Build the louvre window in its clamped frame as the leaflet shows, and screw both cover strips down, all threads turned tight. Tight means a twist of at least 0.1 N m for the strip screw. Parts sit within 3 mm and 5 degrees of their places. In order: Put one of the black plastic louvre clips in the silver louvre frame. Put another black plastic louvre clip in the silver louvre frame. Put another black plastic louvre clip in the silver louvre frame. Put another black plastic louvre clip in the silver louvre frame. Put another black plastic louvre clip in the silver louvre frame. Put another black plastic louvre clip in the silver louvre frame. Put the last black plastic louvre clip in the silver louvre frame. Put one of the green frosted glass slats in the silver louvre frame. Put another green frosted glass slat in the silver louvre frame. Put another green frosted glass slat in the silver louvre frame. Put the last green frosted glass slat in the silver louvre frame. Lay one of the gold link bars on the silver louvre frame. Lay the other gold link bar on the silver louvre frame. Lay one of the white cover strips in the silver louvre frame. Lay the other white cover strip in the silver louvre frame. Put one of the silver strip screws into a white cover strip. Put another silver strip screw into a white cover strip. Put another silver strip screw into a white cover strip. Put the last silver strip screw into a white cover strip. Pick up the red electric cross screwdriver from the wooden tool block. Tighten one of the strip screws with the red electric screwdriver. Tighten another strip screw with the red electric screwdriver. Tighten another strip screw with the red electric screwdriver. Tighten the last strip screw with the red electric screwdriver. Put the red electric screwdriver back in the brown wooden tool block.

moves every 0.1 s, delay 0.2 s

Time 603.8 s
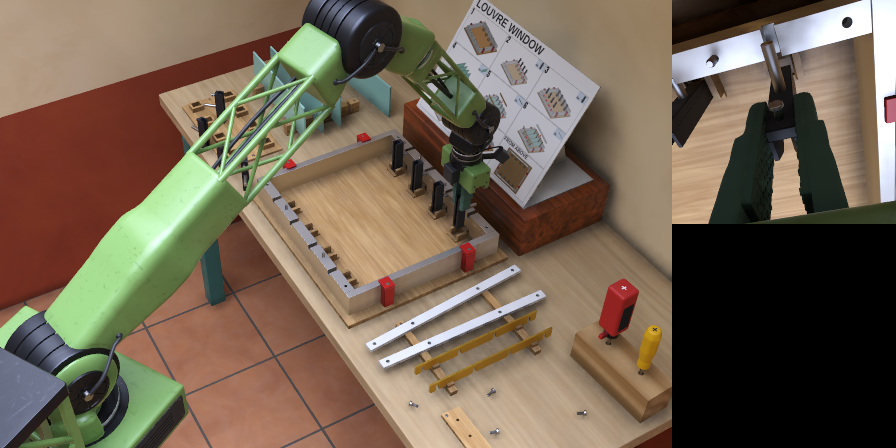C544 R560861630500600500547500412015e500714578

R501514500
R501515501499500500500
R501511501
R500508500
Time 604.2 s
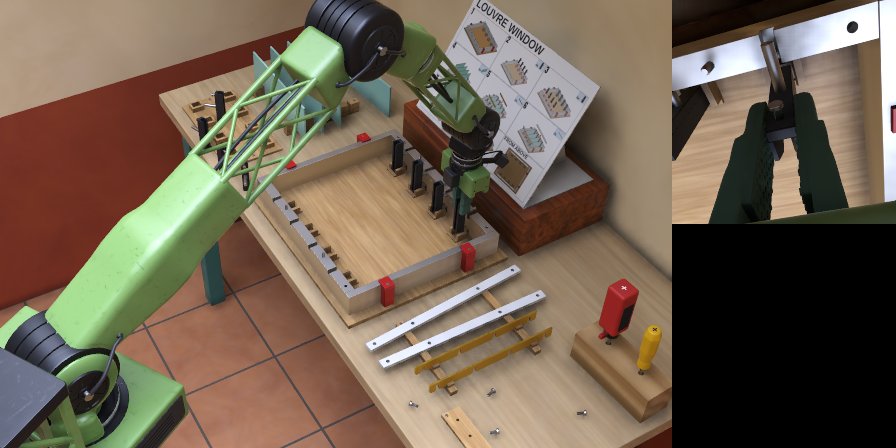C544 R561866631500600499547500412015e501717580

R500508500
R500505500
hold
hold
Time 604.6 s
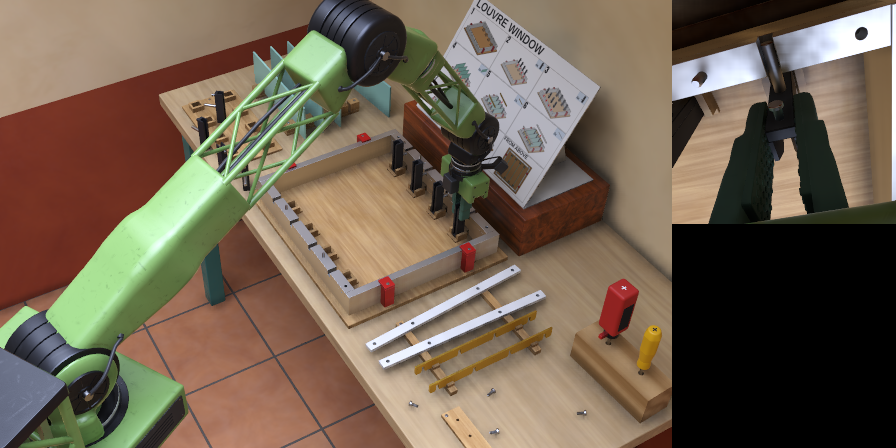C544 R561869631500600499547499412015e502720581

R500501500500500500515
hold
hold
hold
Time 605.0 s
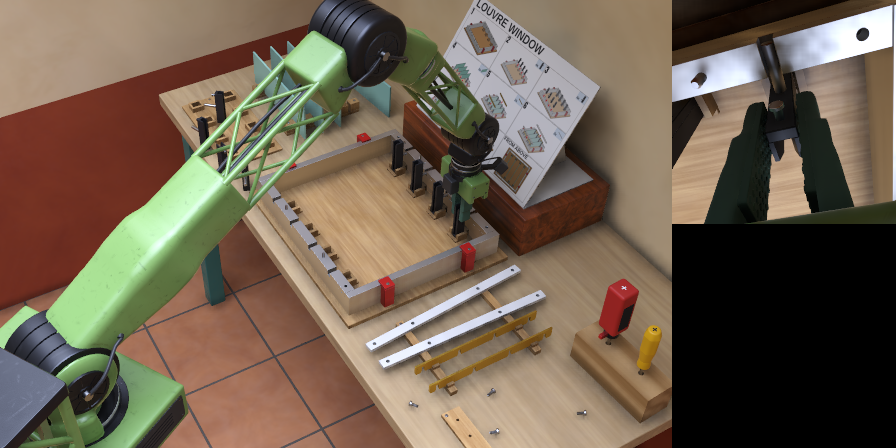C544 R561869631500600499548499412029e502720581

R500491500
R500477500
R489470504500497500510
R470474511500491500500
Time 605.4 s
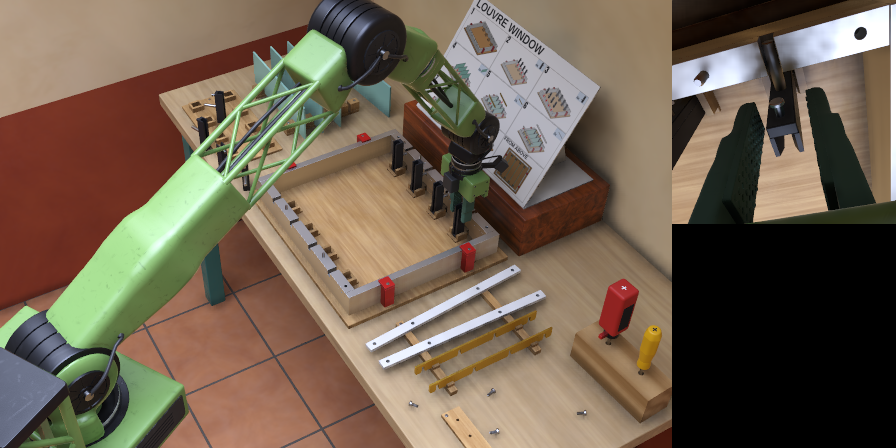C544 R561864631500600499548499412030e501717579

R453485518500487500500
R444493521500485500500
R441499522500484500500
R439500522500483500500
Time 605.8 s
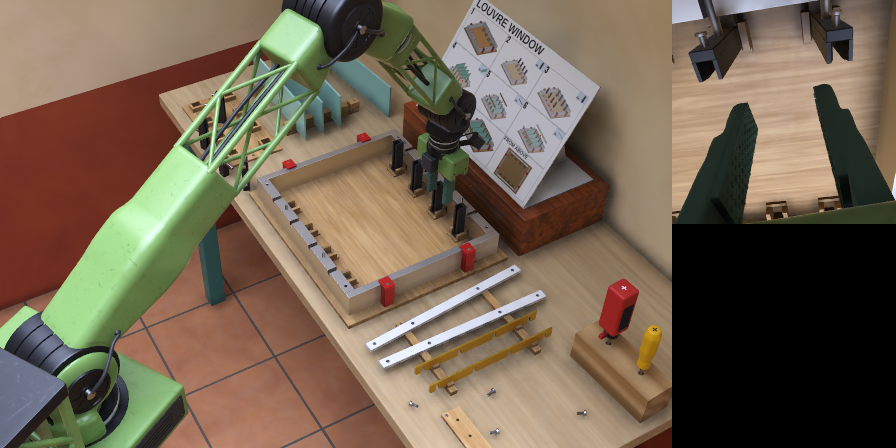C544 R543857638501600500562499422040e488707584

R439500522500483501500
R439499523500484501500
R439500523500484500500
R439500523500483500500
